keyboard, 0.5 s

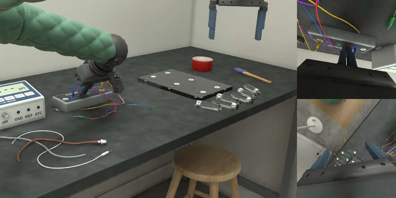R 228 173 993, 0 100 0, -100 0 -8, 110. L -189 391 1153, -47 73 49, -72 0 -70, 5. Camera 444, 1 34 94, 100 -4 0

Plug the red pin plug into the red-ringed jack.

L> d6 r14 s6 z15
